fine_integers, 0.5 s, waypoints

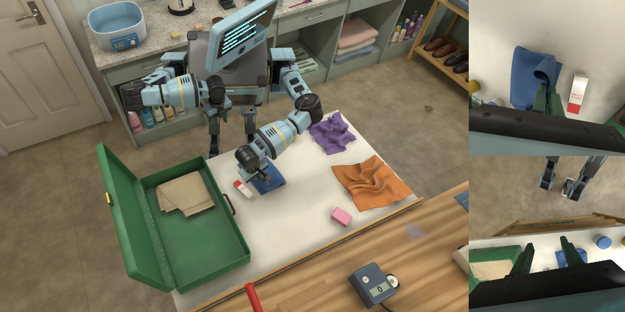R 312 -42 173, 0 0 -100, -53 85 0, 52. L 546 123 81, -16 23 -96, 52 -80 -28, 6. Base. Camera 1261 57 1240, -58 -2 -81, 0 100 -3
31205,-4247,17313,8642,-30199,-35,5221,54632,12275,8113,-27481,-8157,1237,603,0,0,0

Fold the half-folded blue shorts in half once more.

31202,-4249,17310,8641,-30199,-45,5221,55843,10335,4514,-26984,-7992,1407,439,13,-3,-1
